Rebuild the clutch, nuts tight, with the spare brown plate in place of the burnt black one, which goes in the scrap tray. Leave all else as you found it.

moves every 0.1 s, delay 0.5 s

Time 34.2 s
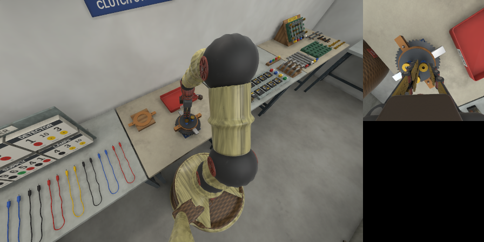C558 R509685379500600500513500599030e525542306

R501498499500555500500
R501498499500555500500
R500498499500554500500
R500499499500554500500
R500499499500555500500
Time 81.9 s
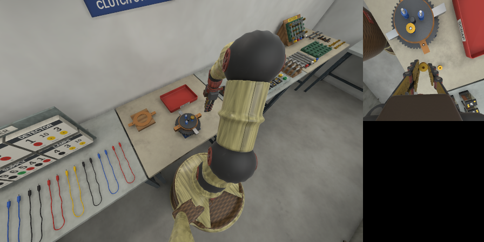C558 R548678388499600499487501599025e538543309

R501551499500544498500
R498548498501536499500
R498541498501527500500
R498530498501515500500
R499520498
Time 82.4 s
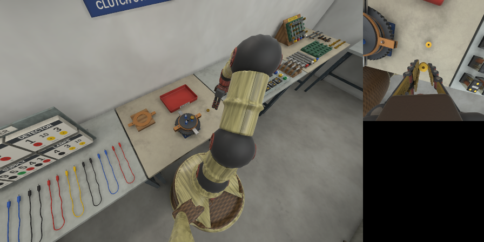C558 R566689399499600499568501573025e546551323

R499512499501501500500
R499508498
R499504498
hold
hold
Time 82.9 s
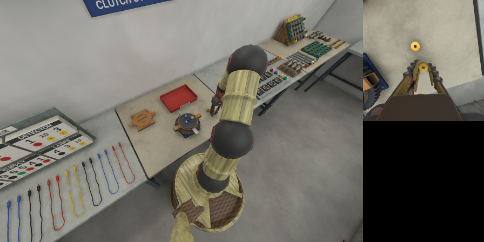C558 R566714399499600500597501523025e550563335

R500500499500500500510
R500500499500500500508
hold
hold
hold
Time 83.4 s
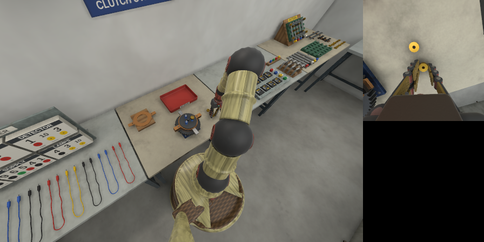C558 R566717399499600500597501523025e550565337

R499499498
hold
hold
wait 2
R500493499
R500485499500501500500
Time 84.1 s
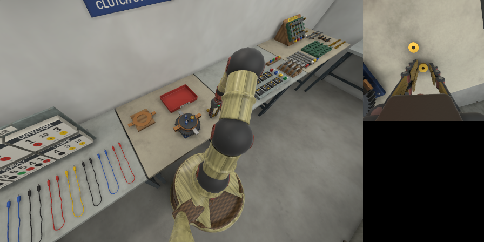C558 R566717399499600500597501523033e550565337

R500474499500508500500
R500465498500517500500
R500457499500530499500
R499453499500540500500
R497453498500545500500
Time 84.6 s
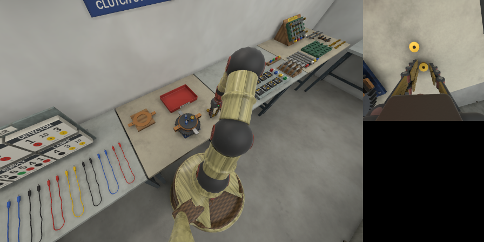C558 R566716399499600500597501523033e550565336

R495455497499546500500
R489462493499547500500
R483469490500547500500
R475478485500547500500
R468484482500547500500
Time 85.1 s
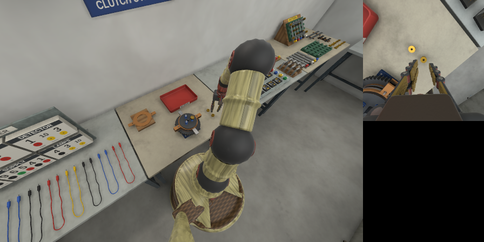C558 R566696399500600501596500474033e547555327

R463491478499547500500
R459496476499547501500
R457498475500547501500
R457499474500547500500
R457499474500546500500
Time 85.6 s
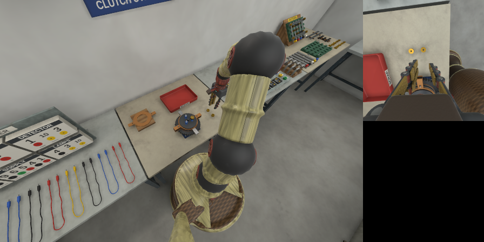C558 R555679393501600501535501406033e540544312

R458499475500545501500
R463500478500540501500
R470503483500533501500
R482510489500521501500
R493516495500509501500
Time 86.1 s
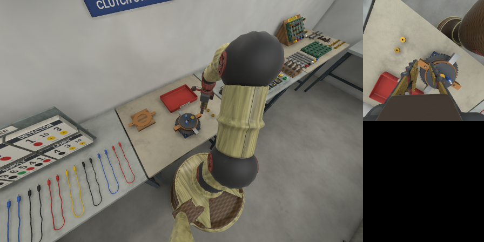C558 R533678381501600500451501413033e532540302

R499517498
R501512500
R501505499
hold
R500498498500501500500
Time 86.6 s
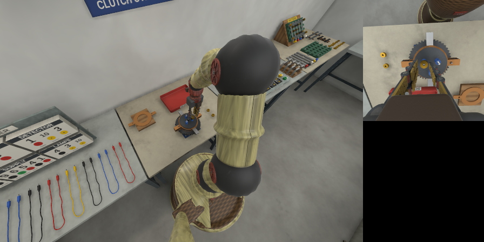C558 R520681373501600500416501446033e529539298

hold
hold
R500499499500500500482
hold
hold
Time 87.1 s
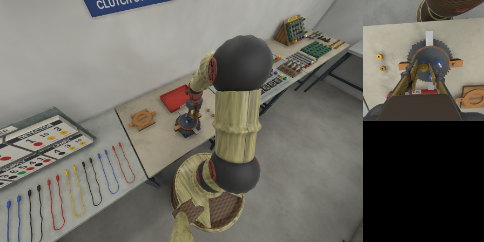C558 R520686373500600500416500446033e529541301

hold
hold
hold
hold
hold
R500499499500496500500
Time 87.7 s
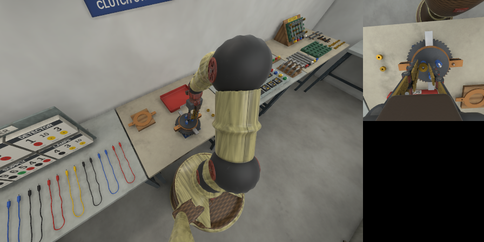C558 R520686373501600500415500447026e528541302

R500498499500476500500
R500498499500455500500
R500498499500445501500
R500498500500444501500
R500498500500444501500
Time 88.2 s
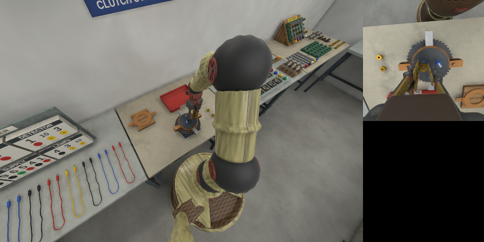C558 R520686373501600500415500447025e528541302

R500498500500444500500
R500498500500443500500
R500498500500443501500
R500498500500444501500
R500498499500444500500
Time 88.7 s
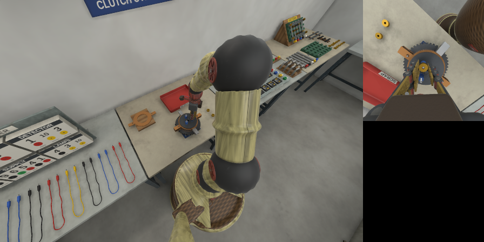C558 R520686373500600500494500400025e528541302

R500498499500444500500
R499498499500444500500
R499498499500443500500
R499498499500443501500
R499498499500444501500
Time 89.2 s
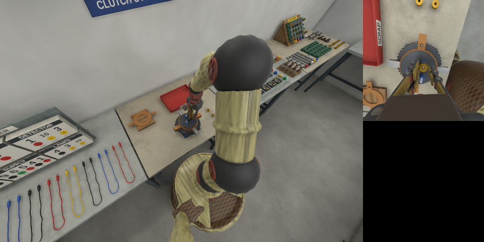C558 R520686373500600500583500445025e528541301

R499498499500444500500
R500498499499444500500
R500498499499444501500
R500498499500443501500
R500498498500443501500
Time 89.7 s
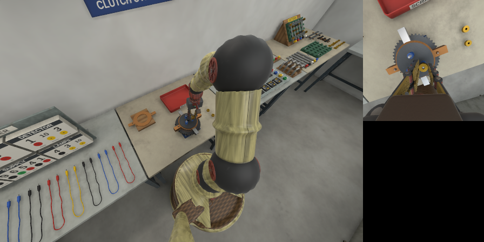C558 R520686373500600500590500544025e528541301

R500498498500444500500
R500498498500444500500
R500498498500444500500
R500498499500443500500
R500498499500443500500
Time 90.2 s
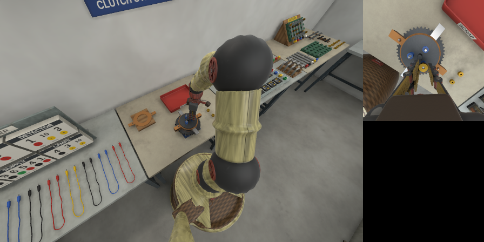C558 R520686373500600500518500598025e529541301

R500498499500447500500
R500498499500467500500
R501498499500488500500
hold
hold
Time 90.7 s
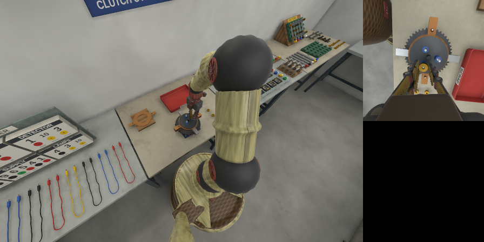C558 R520686373500600500424500565025e529541301

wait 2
R500498499500501500510
R500498499500504500505
R501498499500509500500
R501498499500516500500
R500499499500532500500
R500499499500547500500
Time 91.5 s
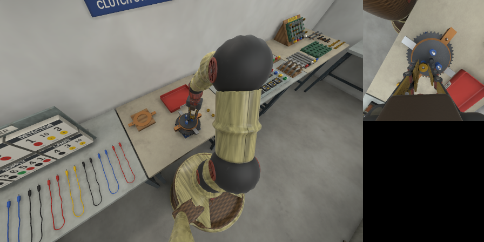C558 R520686373500600500405500531025e529541301

R500499499500553500500
R500499499500554500500
R500499499500555500500
R500499499500555500500
R501498498500555500500
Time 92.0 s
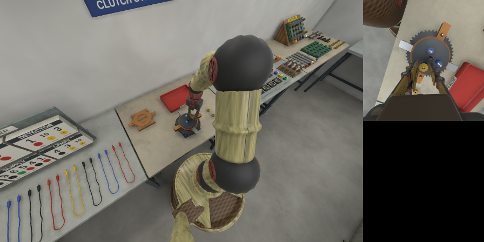C558 R520686373500600500422500563030e529541302

R501498498500555500500
R500498499500555500500
R500499499500555500500
R500499499500554499500
R500499499499554500500
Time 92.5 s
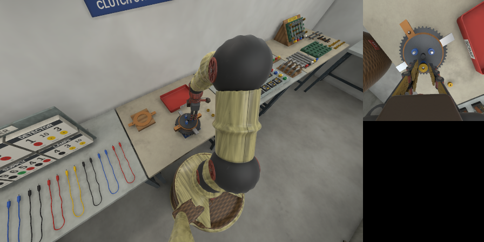C558 R520686373500600500502500600030e529541302

R500498499500555500500
R501498499500555500500
R501498499500555500500
R500499499500555500500
R500499499500555500500
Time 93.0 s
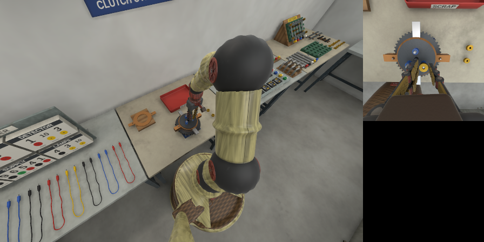C558 R520686373500600500590500543030e529541302

R500499499500555500500
R500498499500555500500
R500498499500554499500
R501498499500554499500
R500499499500555500500
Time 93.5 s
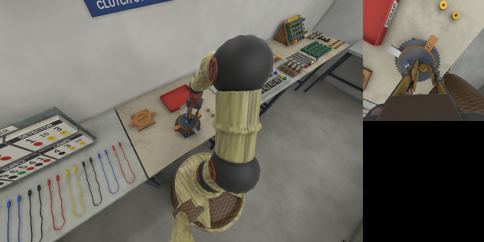C558 R520686373500600500584500446030e529541301

R500499499500555500500
R501499498500555500500
R501498499501555500500
R500498499501551499500
R500498499500532499500
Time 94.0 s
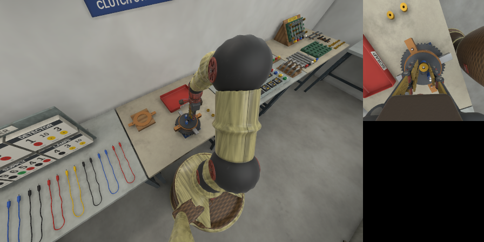C558 R520686373500600500499500400030e529541302

R500499499500512500500
hold
hold
R500498498500498500489
R500498499500496500500
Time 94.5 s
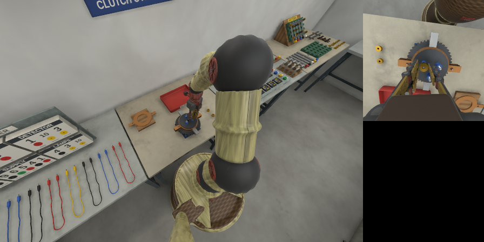C558 R520686373501600500418501443030e528541302

R500499499500491500500
R500499499500484500500
R501499499500468500500
R501499499500454500500
R501499499500447500500
